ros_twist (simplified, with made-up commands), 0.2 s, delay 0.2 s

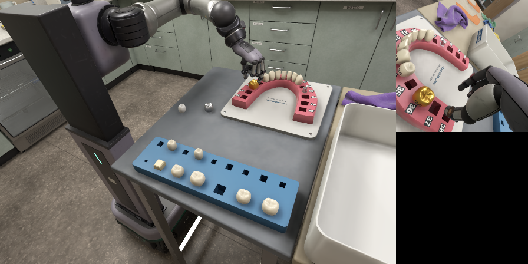R 182 -509 97, -2 0 -100, -22 -98 1, 22, tips 12 15 104, 12 63 106, 6 37 61, -8 34 54. Base. Camera -428 -746 477, 58 46 -67, 52 -84 -13

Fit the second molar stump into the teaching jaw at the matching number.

twist: {linear: {x: -0.236, y: -0.013, z: 0.001}, angular: {x: 0.01, y: -0.01, z: 0.14}}
gripper: {position: 0.022}
thumb: {thumb_x: 0.000, thumb_y: 0.000, thumb_z: 0.000}
index: {index_x: 0.000, index_y: 0.000, index_z: 0.000}
middle: {middle_x: 0.000, middle_y: 0.000, middle_z: 0.000}
ring: {ring_x: 0.000, ring_y: 0.000, ring_z: 0.000}
cmd_vel: {linear: {x: 0.000, y: 0.000}, angular: {z: 0.00}}
